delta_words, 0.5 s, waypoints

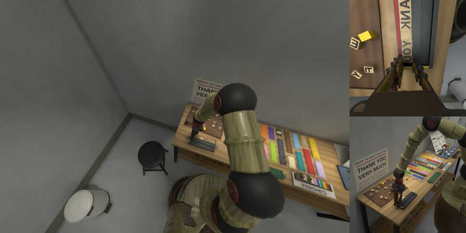R 163 916 406, 0 100 1, -33 1 -94, 25. Base. Camera 956, 0 84 54, 100 0 0

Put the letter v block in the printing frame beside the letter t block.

R right 0 tipaway 0 open 15 B500500500
